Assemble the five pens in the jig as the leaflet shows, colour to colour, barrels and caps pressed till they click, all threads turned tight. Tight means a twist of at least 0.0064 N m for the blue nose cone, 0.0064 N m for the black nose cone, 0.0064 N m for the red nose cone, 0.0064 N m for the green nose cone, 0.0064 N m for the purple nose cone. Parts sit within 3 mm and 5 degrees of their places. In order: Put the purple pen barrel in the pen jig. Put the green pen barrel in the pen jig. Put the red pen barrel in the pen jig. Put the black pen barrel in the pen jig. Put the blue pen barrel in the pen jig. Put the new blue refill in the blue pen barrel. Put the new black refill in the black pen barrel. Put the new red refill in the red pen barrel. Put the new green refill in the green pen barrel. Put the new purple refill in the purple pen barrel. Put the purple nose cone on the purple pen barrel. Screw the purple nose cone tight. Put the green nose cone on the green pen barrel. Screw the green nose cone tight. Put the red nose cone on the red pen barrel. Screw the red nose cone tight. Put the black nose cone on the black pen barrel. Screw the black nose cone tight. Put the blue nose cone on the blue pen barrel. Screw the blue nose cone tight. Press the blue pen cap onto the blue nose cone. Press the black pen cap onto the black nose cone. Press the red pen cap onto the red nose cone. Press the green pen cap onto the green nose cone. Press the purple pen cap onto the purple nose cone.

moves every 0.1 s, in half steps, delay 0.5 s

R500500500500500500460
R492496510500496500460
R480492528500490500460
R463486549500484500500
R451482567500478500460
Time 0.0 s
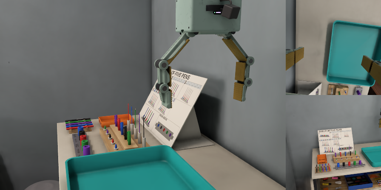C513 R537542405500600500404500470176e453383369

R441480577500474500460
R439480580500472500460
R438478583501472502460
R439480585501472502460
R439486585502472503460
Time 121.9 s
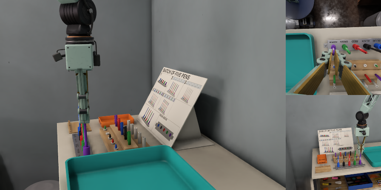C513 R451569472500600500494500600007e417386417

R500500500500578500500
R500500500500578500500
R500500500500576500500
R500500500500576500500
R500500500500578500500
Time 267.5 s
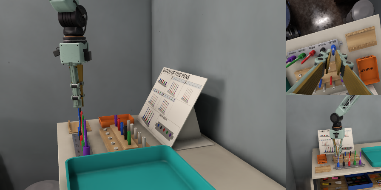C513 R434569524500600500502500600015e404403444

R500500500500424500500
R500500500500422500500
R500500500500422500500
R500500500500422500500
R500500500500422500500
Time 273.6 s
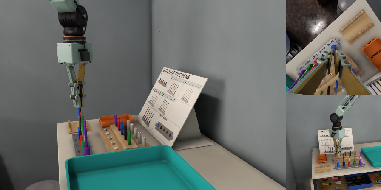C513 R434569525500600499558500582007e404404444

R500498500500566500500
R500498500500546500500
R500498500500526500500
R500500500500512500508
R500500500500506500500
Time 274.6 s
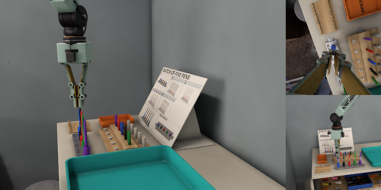C513 R434569525500600500599500488008e404404444

R500498500500426500500
R500500500500422500500
R500500500500422500500
R500500500500422500500
R500500500500420500500
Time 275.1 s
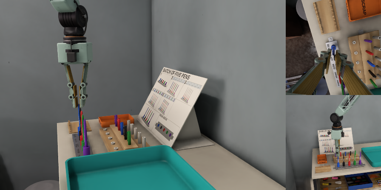C513 R434569525500600500600500499015e405404444

R500500500500418500500
R500500500500418500500
R500500500500420500500
R500500500500420500500
R500500500500418500500
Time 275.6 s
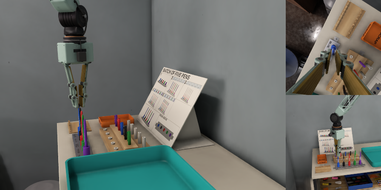C513 R434569525500600500578500562015e405404444

R500500500500418500500
R500500500500420500500
R500500500500420500500
R500500500500420500500
R500500500500422500500
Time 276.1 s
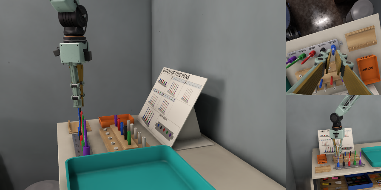C513 R434569525500600500504500600015e404404444

R500500500500422500500
R500500500500422500500
R500500500500422500500
R500500500500422500500
R500500500500422500500
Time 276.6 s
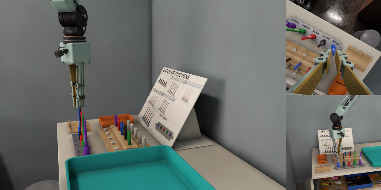C513 R434569525500600500432500574015e404403444

R500500500500422500500
R500500500500422500500
R500500500500422500500
R500500500500424500500
R500500500500422500500
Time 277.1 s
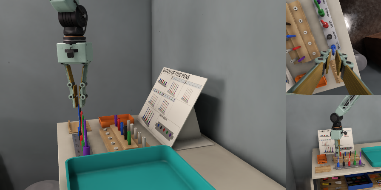C513 R434569525500600500401500515015e404403444

R500500500500422500500
R500500500500422500500
R500500500500422500500
R500500500500422500500
R500500500500422500500
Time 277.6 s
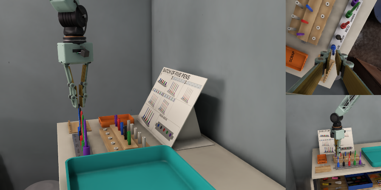C513 R434569525500600500422500437015e404403444

R500500500500424500500
R500500500500430500500
R500500500500446500500
R500500500500466500500
R500500500500482500500
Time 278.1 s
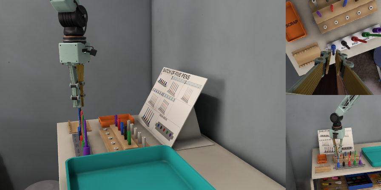C513 R434569525500600500479500402015e404403444

R500500500500492500500
hold
hold
R500500500500500500493
hold
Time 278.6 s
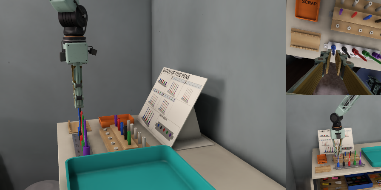C513 R434569525500600500537500407015e404404444

hold
hold
hold
hold
R500500500500536500500
R500500500500570500500
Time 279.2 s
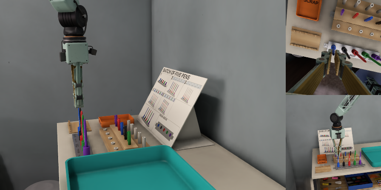C513 R434569525500600500539500408007e404404444

R500500500500580500500
R500500500500580500500
R500500500500580500500
R500500500500580500500
R500500500500580500500
R500500500500580500500
